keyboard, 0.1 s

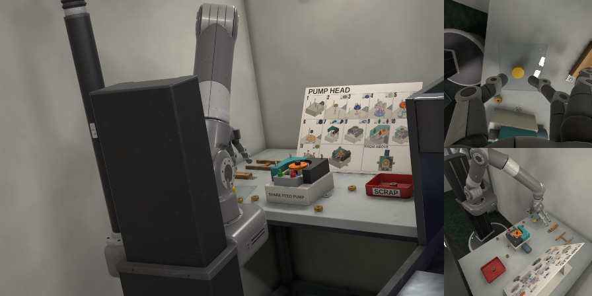R -69 532 1784, 0 100 0, 40 0 92, 42, tips 0 -33 176, 30 121 160, 0 31 178, -30 124 157. Camera 597, -4 24 97, 99 16 0

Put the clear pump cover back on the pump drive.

> f8
